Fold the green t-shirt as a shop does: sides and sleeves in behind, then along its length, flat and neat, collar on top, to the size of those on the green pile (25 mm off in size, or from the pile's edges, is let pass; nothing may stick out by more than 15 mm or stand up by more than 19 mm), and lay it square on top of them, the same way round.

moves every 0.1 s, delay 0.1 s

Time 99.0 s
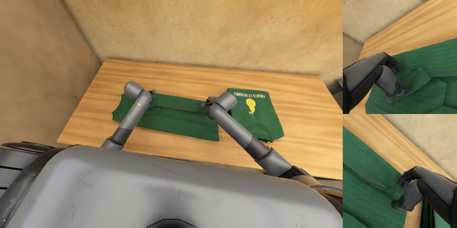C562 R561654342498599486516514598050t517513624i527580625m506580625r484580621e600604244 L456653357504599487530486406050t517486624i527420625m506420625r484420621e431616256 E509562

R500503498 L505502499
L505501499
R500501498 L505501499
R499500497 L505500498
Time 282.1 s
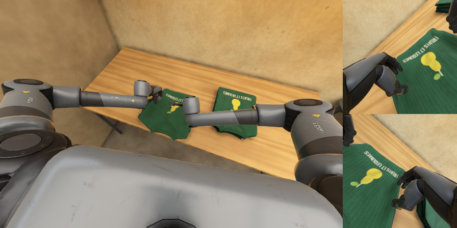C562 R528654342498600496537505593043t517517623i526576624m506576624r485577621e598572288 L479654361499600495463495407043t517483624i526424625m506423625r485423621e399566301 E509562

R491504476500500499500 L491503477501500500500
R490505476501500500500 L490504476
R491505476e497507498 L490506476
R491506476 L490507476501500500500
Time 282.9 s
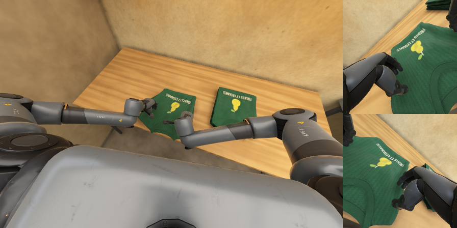C562 R519659320499600498537502593043t517517623i526576624m506576624r485577621e596580285 L470659340499600498463498407043t517483624i526424625m506423625r485423621e389566289 E509562

R491510478e492511497 L491510477
R491510478e492510498 L491511478501500500500
R493510480501500499500e492510497 L492510479
R496506487 L495506487
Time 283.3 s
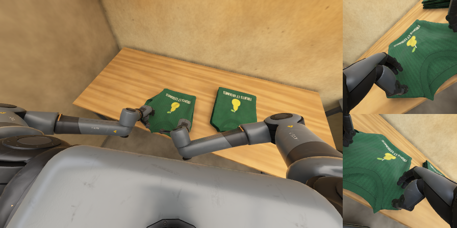C562 R516663311499600499537501593043t517517623i526576624m506576624r485577621e593585283 L467663330500600499463500407043t517483624i526424625m506423625r485423621e386567282 E509562

R499502496500500500500
hold
hold
L500500500
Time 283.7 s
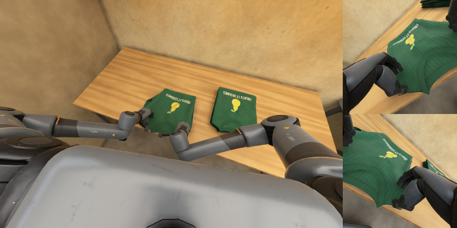C562 R515664309500600500537500593043t517517623i526576624m506576624r485577621e591587282 L466664328500600499463500407043t517483624i526424625m506423625r485423621e385568280 E509562

hold
R500501500 L500501500
R500503500 L500504500
R501505500 L500505500
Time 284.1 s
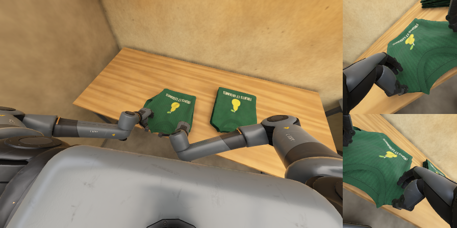C562 R515665309500600500537500593043t517517623i526576624m506576624r485577621e591587283 L466665328500600499463499407043t517483624i526424625m506423625r485423621e385568280 E509562

R501506500 L501506500
R501506500 L501506500
R501506500 L501505499
R501505500 L500505500
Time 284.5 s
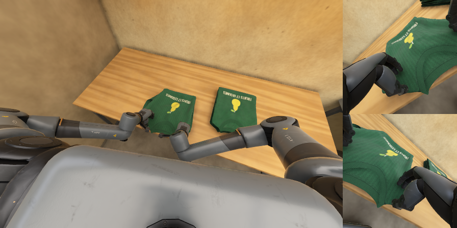C562 R515667309500600500537500593043t517517623i526576624m506576624r485577621e591588282 L466667328500600499463499407043t517483624i526424625m506423625r485423621e386570280 E509562

R501505500 L500506500
R501505501 L501506500
R501505501 L501506500501500500500
R502506500 L500505500
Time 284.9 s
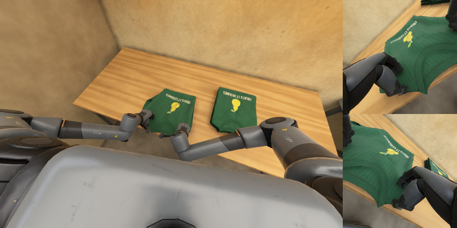C562 R516670309500600500537500593043t517517623i526576624m506576624r485577621e591589281 L466670328500600499463500407043t517483624i526424625m506423625r485423621e386572280 E509562

R502506500 L500505499
R501505500 L501505499
hold
L500501500
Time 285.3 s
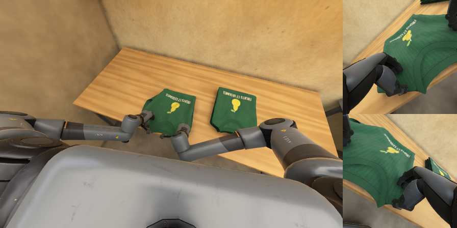C562 R516672309500600500537500593043t517517623i526576624m506576624r485577621e591590281 L466672328500600500463500407043t517483624i526424625m506423625r485423621e387574279 E509562

hold
L500500500
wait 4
R500501500 L500501500
R500502500 L500502500
R500503500 L500502500
R500503500 L500502500
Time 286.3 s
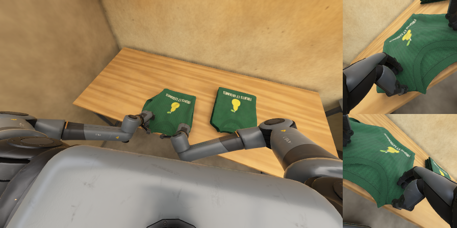C562 R516672309500600500537500593043t517517623i526576624m506576624r485577621e590590281 L466673328500600500463500407043t517483624i526424625m506423625r485423621e387574279 E509562

R500502500 L500503500
R500502499 L500503500
R500502499 L500502500
R500502500 L500502500
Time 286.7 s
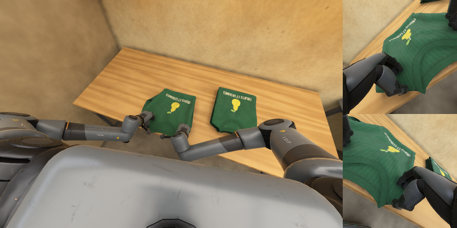C562 R516673309500600500537500593043t517517623i526576624m506576624r485577621e590590280 L466674328500600500463500407043t517483624i526424625m506423625r485423621e388575279 E509562

R500503500i500500501 L500502500
R500503500 L500503500
R500502500 L501503500
R500502500
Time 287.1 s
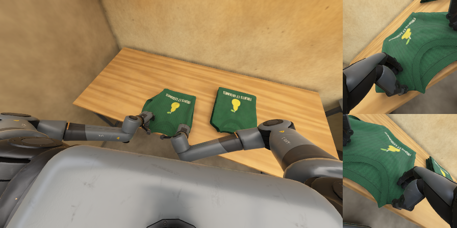C562 R516674309500600500537500593043t517517623i526577625m506576624r485577621e590591280 L466675328500600500463500407043t517483624i526424625m506424625r485423621e388576279 E509562

L500502499i500499500
hold
Ri500500499
hold
Rt500502500i500497499m500499500r500498500 Lt500498500i500501501m500501500r500501500
Rt500505500i500495500m500495500r500495500 Lt500494500i500504500m500505500r500505500
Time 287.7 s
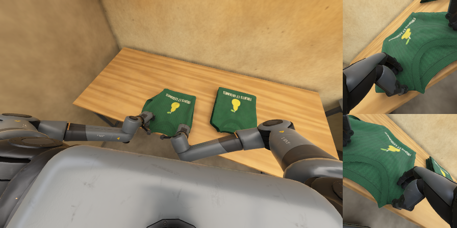C562 R516675310500600500537500593043t517517623i526576624m506576624r485577621e590591280 L466675328500600501463501407043t517483624i526424624m506424625r485423621e388576279 E509562

Li500505500
Rt500504500i500496500m500495500r500495500 Lt500495500i499506500m500505500r500505500
Rt500504500i500496500m500495500r500495500 Lt500495500m500505500r500505500
Ri500496500r500495500 Lt500495500i500505500m500505500r500505500
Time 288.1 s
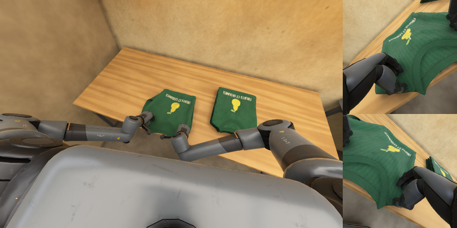C562 R516675310500600500537500593033t517522623i526572624m506571624r485571621e590591280 L467675328500600501463501407032t517477624i526429625m506429624r485429621e388576279 E509562

Rt500504500i500496500m500495500r500495500 Lt500495500i499506500m500505500r500505500
Rt500504500i500496500m500495500r500495500 Lt500495500i499506500m500505500r500505500
Rt500504500i500496500m500495500r500495500 Lt500495500i499506500m500505500r500505500
Rt500504500i500495500m500495500r500495500 Lt500495500i499507500m500505500r500505500
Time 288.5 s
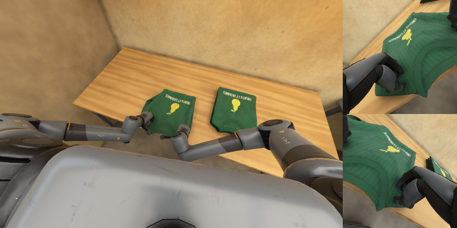C562 R516675310500600500537500593024t517526623i525568625m506565624r486564621e590591280 L467675328500600501463501407020t517471624i525434625m506435625r486435621e388576279 E509562

Rt500504500i500495500m500495500r500495500 Lt500495499i499507499m500505500r500505500
Rt500504500i500495500m500495500r500495500 L499503499t500495499i499507499m500505500r500505500
Rt500504500i500495500m500495500r500495500 Lt500495500i499507499m500505500r500505500
R500502500t500504500i500495500m500495500r500495500 Lm500505500r500505500
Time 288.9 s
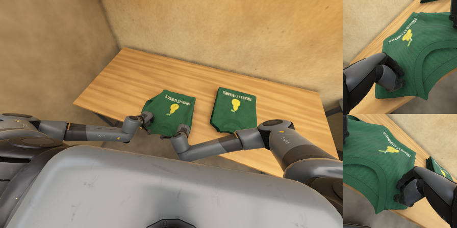C562 R516675310500600500537500593014t517531624i525563625m506559624r486558621e590591280 L467675329500600501463501407008t517465623i525442625m506441624r486441621e388576279 E509562

Rt500504500i499494500m500495500r500495500 Lt500496500i499505500m500505500r500505500
R500502499t499504500i499494500m500495500r500494500 Lt500495500i499505500m500505500r500505500
Rt499504500i499494500m500495500r500494500 Lt500495500i499506500m500505500r500505500
Rt500505500i499493499m500495500r500495500 Lt500495500i499507499m500505500r500505500
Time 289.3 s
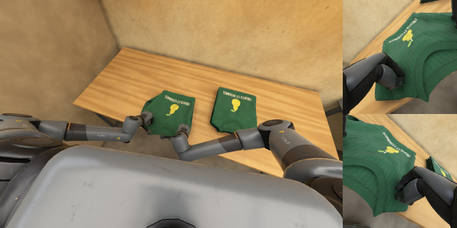C562 R516675310500600500537500593003t517536624i524557625m506553625r487552621e590591280 L467675329500600501463501407000t517461624i524446625m506446625r487448621e388576279 E509562

Rt500505500i499493499m500495500 L498503499t500494500m500505500r500504500
Rt500505500i499494499m500496500 Lt500493498m500502499
Rt500505500i500495499 Lt503477491i499513495m500506497
Rt500507500 Lt506463481i498521489m500510494
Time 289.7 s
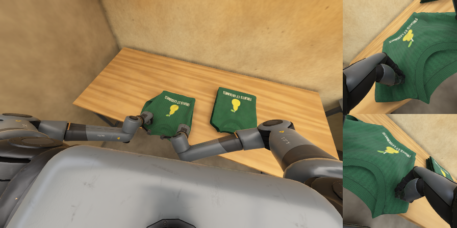C562 R516675310500600500537500593000t516539624i524551625m506549625r487548621e590591280 L467675328500600501463501407000t516459624i524450625m506450624r487452621e388576279 E509562

R500502499t501507498i500496499m500497499 Lt508459476i498525487m500512494
Rt503523490i499486494m500493496
R500503499t506536480i498478489m500489493
Rt507541476i498474486m500487492
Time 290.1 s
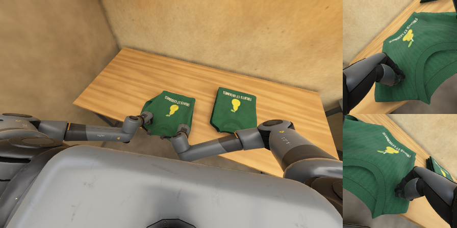C562 R516675310500600500537500593000t516543624i524550625m506548625r487548621e590591280 L467675328500600501463501407000t515455623i524451625m506450625r487452621e388576279 E509562

R500502499 L499503500
Rt508538477
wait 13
R500503499
hold
R500502499
hold
hold
hold
L498502499
R499502497 L498502497
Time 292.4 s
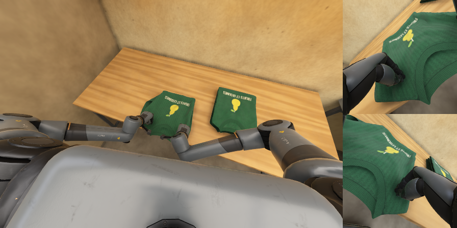C562 R516675310500600500537500593000t515545623i524550625m506548625r487548621e590591280 L467675329500600501463501407000t515455623i524451625m506450625r487452621e388576279 E509562

R498502494 L497502495
R497502492 L496502492m500513493
R496502490 L495503490
R496502489 L495503489
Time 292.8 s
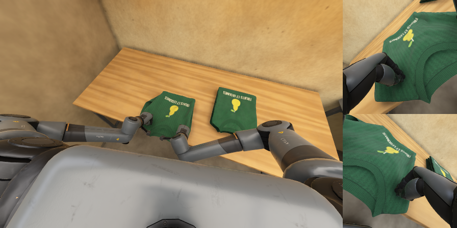C562 R516675308500600500537500593000t515545623i524550625m506548625r487548621e589592279 L466675327500600501463501407000t515455623i524451625m506450625r487452621e387576278 E509562

R496502489 L495502489
R496502489 L495502489
R496502489 L495503489
R496502490 L495503490
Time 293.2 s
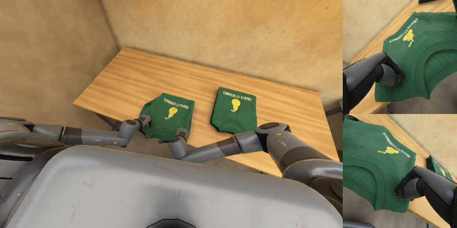C562 R514675304500600500537500593000t515545623i524550625m506548625r487548621e589594278 L464675323500600501463501407000t515455623i524451625m506450625r487452621e386575275 E509562

R497502491 L496502491
R497502493 L497502493
R498502495 L497503495
hold
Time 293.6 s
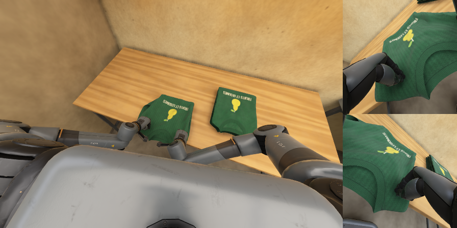C562 R513675300500600500537500593000t515545623i524550625m506548625r487548621e588595277 L463675319500600501463501407000t515455623i524451625m506450625r487452621e385574273 E509562

hold
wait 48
R500501499t507535480i498476488m500489494r500502500 L498502498t508464479i498523488m500511494r500499500
R500499499500500499500t504513493i500496498m500506500r499511502 L498500498t504486493i500503498m500494500r499486503
R500497499501500499500t501476503i502526503m500535504r497536502 L499498499t501524502i502473503m500474503r497467503
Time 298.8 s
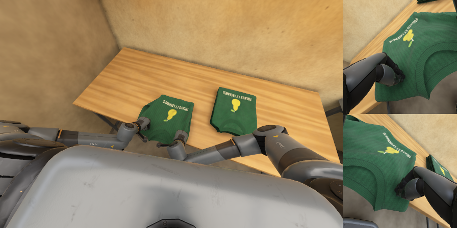C562 R512675300500600500537500593000t515545623i524550625m506549625r487549621e588595277 L463675319500600501463501407000t515455623i524450625m506450625r487451621e384574273 E509562

R500495499t499459502i504539501m500540501r497538501 L499496499500500500500t499546501i504457500m500457500r496458500
R501494500t501456501i504541498m500534498r497533498 L499495500501500500500t499544501i504459498m500461498r497467497
R501495501501499500500t501471498i503530494m500522495 L500495500t502528498i503470494m500473495
R500495500t501487498i501514496m500513497r499508498 L500494500501499499500i501490498m500490498
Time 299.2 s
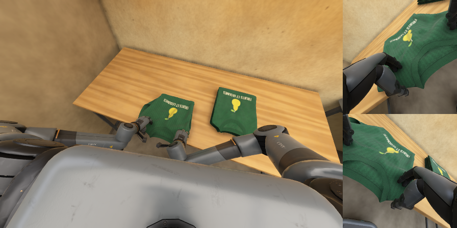C562 R513673299501600501537499593067t516506625i528591626m506589626r484590622e588595277 L462673318500600501463501407071t514495625i528408625m506407625r483408622e384573272 E509562

R500494499501500499500i500501499m500504499 L500494499i500500501m500499500
R500494499i500496502m500499501 L500494499m500503502
R499495499501500500500 L500495499501500500500m500503501
R500495499501500500500i500498501 L499495499i500502500
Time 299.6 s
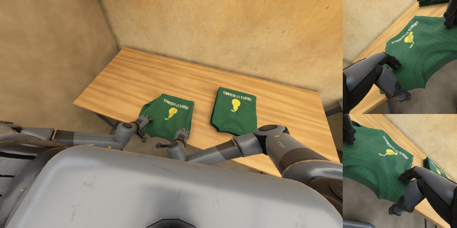C562 R513670299501600502537497593081t516498623i528596624m506596624r483595621e588595277 L462670318501600502464502407081t517501623i528404625m506403624r483405621e383572272 E509562

R500495499501500499500 L499495499501500500500i500501500
R500495498501500499500 L499496498
R499497497504500499500e496501502 L498497496503500499500
R498499495507500497500e491504502 L498498495507500497500
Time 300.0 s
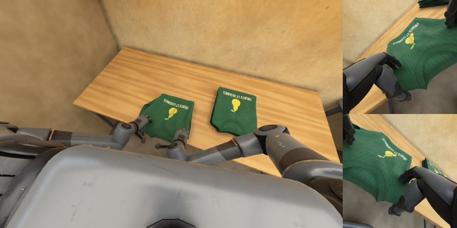C562 R512668298502600505537495593080t516498623i528595625m506595625r483595621e588595277 L462668317501600504464504407080t517502623i528405625m506404624r483405621e382570271 E509562

R497499493508500497500 L497500494509500496500
R498499493507500497500 L497500493508500497500
R498500494506500497500 L498500493506501498500
R499501494506500498500 L498500494505500498500
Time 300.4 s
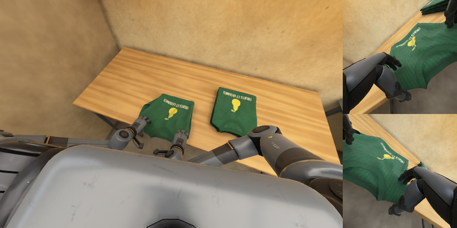C562 R512667296507598516536483592080t516498623i528595625m506595625r483595621e585597277 L461668315506599516464517408080t517502623i528405625m506404624r483405621e381571266 E509562

R498500494505500498500 L498500494505500498500
R498500494505500498500 L498500494505500498500
R498500494505500498500 L497500495505500498500
R498500494504500498500 L497500494504500498500
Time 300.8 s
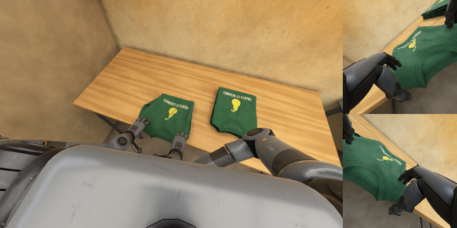C562 R511668294510597524535474590080t516498623i528595625m506595625r483595621e581600275 L460668313509597523465525410080t517502623i528405625m506404624r483405621e380571262 E509562

R498500494504500498500 L498500494504500498500
R498500494505500499500 L498501494504500498500
R498500494505500499500 L498501494505500498500
R498500494504500498500e495508491 L497500494505500499500
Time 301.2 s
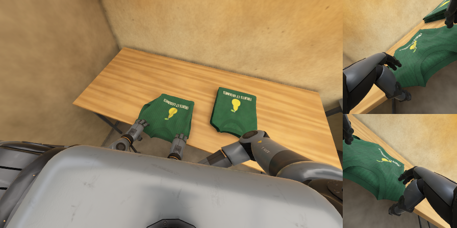C562 R510667292512594531535467588080t516498623i528595625m506595625r483595621e578602274 L459668311512595530466532412080t517502623i528405625m506404624r483405621e380571260 E509562

R497500494504500498500e496509488 L497500494504500499500
R498501494505500498500e496509487 L497500494505500498500
R498501494505500498500e497510485 L498500494505500497500
R498500495506500498500e498512480 L498501494505500498500
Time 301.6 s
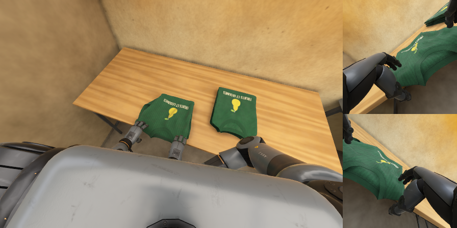C562 R509667289515592537534460585080t516498623i528595625m506595625r483595621e576606269 L458668308514592537467540414080t517502623i528405625m506404624r483405621e380572258 E509562

R498500495507500498500e499513475 L497501494506501498500
R498501494508500497500e497513473 L497500494508500497500
R498501494509500496500e495512473 L498501494509500496500
R498502495509500497500e494509478 L499502495509500496500
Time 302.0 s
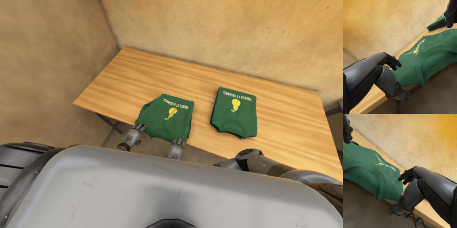C562 R508667287519586547532449580080t516498623i528595625m506595625r483595621e575611259 L457667306518587547469550419080t517502623i528405625m506404624r483405621e380573257 E509562

R499504496509500497500e494507483 L498503497508500497500
R499505498508500497500e493506486 L499505498508500497500
R499506498507500497500e493505488 L499506498507500497500
R500506498506500498500e493504490 L499506498506500498500
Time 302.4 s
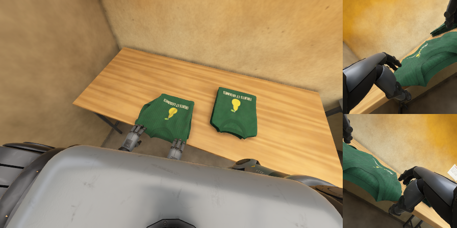C562 R508669286523579557529438573080t516498623i528595625m506595625r483595621e572615251 L456669305523579557472562426080t517502623i528405625m506404624r483405621e382578255 E509562

R500506498506500498500e494503492 L499506498506500498500
R499506499505500498500e493503493 L500506498505500498500
R500506499505500498500e493502492 L500507499505500498500
R500506499505500498500e493502492 L499507500505500498500
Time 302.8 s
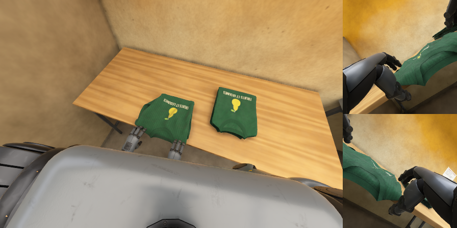C562 R508671285526573564527431567080t516498623i528595625m506595625r483595621e569616247 L456671304525573564474568432080t517502623i528405625m506404624r483405621e385583254 E509562

R499506499505500498500e492502493 L500506499505500498500
R500507499506500498500e492503493 L500506499505500498500
R500507499506500498500e491502492 L499506499506500498500
R499506499506500498500e490502490 L500506499507500498500
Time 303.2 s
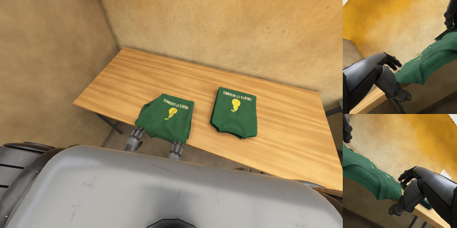C562 R508674285528566570524424561080t516498623i528595625m506595625r483595621e565617244 L456674304528566569476575438080t517502623i528405625m506404624r483405621e388588254 E509562

R500505499507500497500e489502489 L500506499507500497500
R500505499507500497500e489502490 L500505499506500497500
R500504500e493501492 L500503500504500499500
R500503501501499500500e498500494 L501502502502500500500
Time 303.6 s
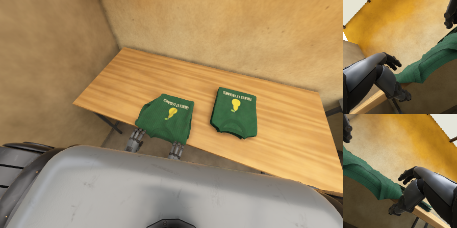C562 R508676285531557576521418553080t516498623i528595625m506595625r483595621e560618239 L456676304530558576479581446080t517502623i528405625m506404624r483405621e392593253 E509562

R502502503501499500500e500500496 L501502503
R503502504e500501497 L502502504
R502502505e500501498 L502502505501500499500
R502501505e500501498 L502501505
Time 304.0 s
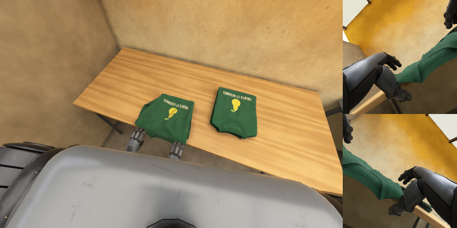C562 R508677286530557577520418553080t516498623i528595625m506595625r483595621e560618237 L457677305530557576479582447080t517502623i528405625m506404624r483405621e393595253 E509562

R502501505501500500500e500500498 L502501505
R502501505e500501499 L502501505
R502500505e500501500 L502501505
R502500505e501500500 L502501505
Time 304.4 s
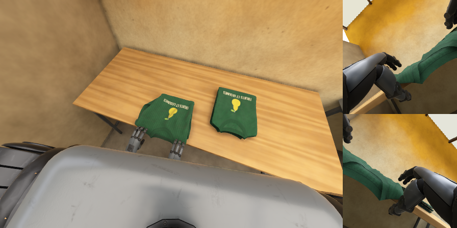C562 R509677289531556577520417552080t516498623i528595625m506595625r483595621e560618236 L457677308531556577480583448080t517502623i528405625m506404624r483405621e394596254 E509562

R502501505e500500499 L502500505501500500500
R502501505501500499500e500500499 L502500505
R502500505 L502500505
R502500505 L502500505
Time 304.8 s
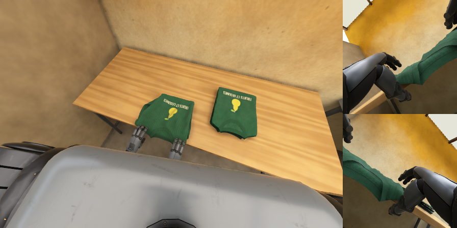C562 R510678291531555578520416551080t516498623i528595625m506595625r483595621e560618236 L458678310531556577480583448080t517502623i528405625m506404624r483405621e395596255 E509562

R502500505 L502500505
R502500506 L502501505
R502500506e501500498 L502501505
R502500504 L501500503
